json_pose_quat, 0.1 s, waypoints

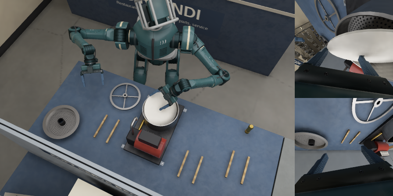R 413 -336 206, 66 14 -74, -22 98 -1, 104. L 465 58 150, 27 -75 -61, 58 63 -51, 96. Base. Camera 1179 152 1509, -47 -10 -88, -13 99 -4
{"right": {"position": [0.413, -0.336, 0.206], "rotation": [0.360, -0.105, 0.926, 0.037], "gripper": 0.104}, "left": {"position": [0.465, 0.058, 0.150], "rotation": [0.252, 0.231, 0.866, -0.364], "gripper": 0.096}, "base": [0.000, 0.000, 0.000]}

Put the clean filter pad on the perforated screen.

{"left": {"position": [0.459, 0.053, 0.122], "rotation": [0.290, 0.274, 0.871, -0.286], "gripper": 0.080}}
